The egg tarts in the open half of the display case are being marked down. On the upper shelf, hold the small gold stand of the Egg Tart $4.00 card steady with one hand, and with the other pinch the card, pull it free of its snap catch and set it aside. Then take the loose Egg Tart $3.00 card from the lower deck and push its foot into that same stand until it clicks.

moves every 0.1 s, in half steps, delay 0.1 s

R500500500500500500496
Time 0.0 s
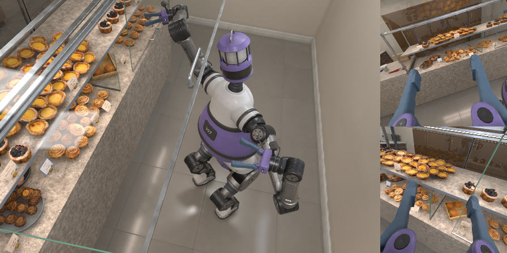C550 R451728640403517484486512598100e502699571 L560726411408507538539499592100e628800395

R496508501506506492500
R489520503516514476500
R479534506527524458500
R471546509538532445500
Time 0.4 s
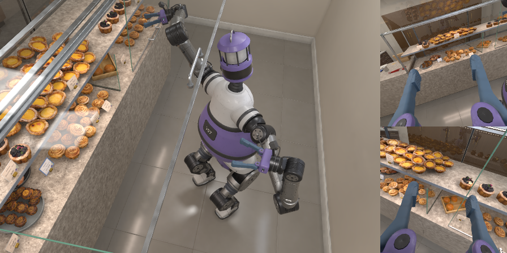C550 R449733641406535497498502600096e495704563 L560726411408507538538499592100e628800395

R470552511546538438500
R473548508553540440500
R476542505560540444500
R478536503566538449500
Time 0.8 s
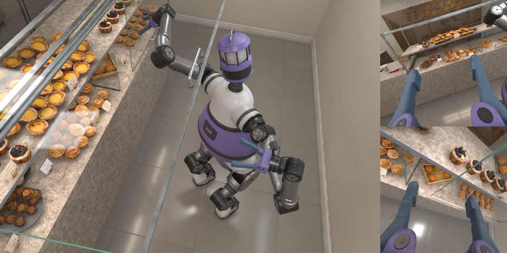C550 R443743643436564542519459589096e479730543 L560726411408507538538499592100e628800395

R479532498570532454500
R482528495573528457500
R485522492576524460500
R484516488579518464500
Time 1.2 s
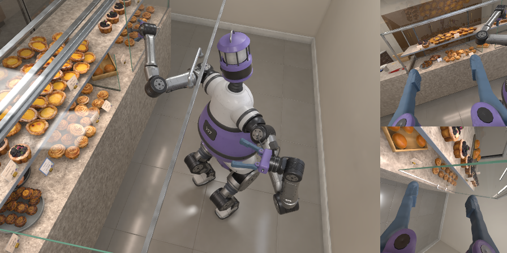C550 R439749642469543585513414549096e473769530 L560726411408507538538499592100e628800395

R485510484581512465500
R487502477583508464500
R490494467583506464500
R490488461583502464500
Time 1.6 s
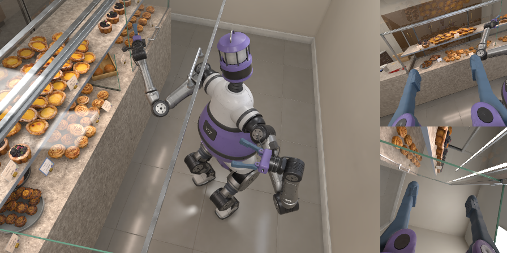C550 R436749637480490598489401488096e481808533 L560726411408507538539499592100e628800395

R489482451582500467500
R491476442582498467500
R490472432584500466500
R491470421584500466500
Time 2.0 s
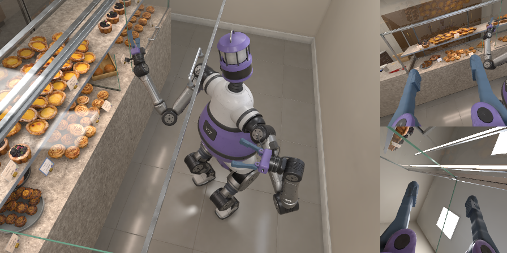C550 R434744624470440575466434433096e495835550 L560726411408507539539499592100e628800395

R490472411584502466500
R488474403584504468500
R485480396585508470500
R484486392586510474500
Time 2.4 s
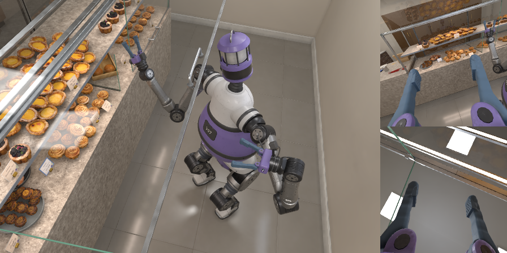C550 R431739602453416528454496411096e505848573 L560726411408507539539499592100e628800395

R481496389587512476500
R477504390585516476500
R468512395585518478500e485482582
R461522397585518478500e471472578
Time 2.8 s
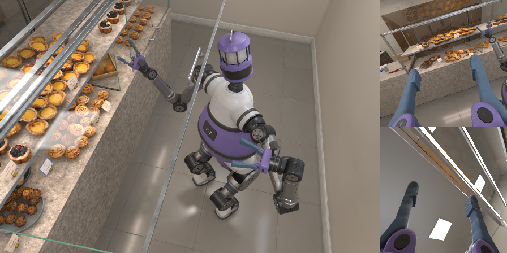C550 R425740578438424481450557435096e506847595 L560726411408507539539499592100e628800395

R454530403586520480500e459462571
R446534410586520480500e444450563
R436538413585520478500e429434557
R428542415585520476500e416416548
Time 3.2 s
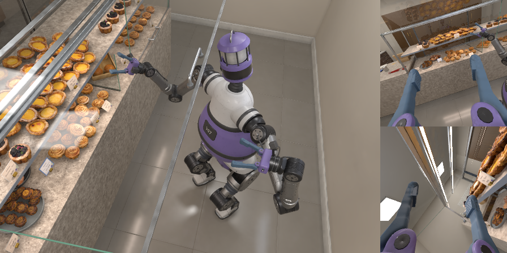C550 R413749557422459452458590492096e495837608 L560726411408507538538499592100e628800395

R426540420585520476500e404400535
R426536422587520476500e397386512
R429532430584522475500e397382479
R435524438583526477500e407392442
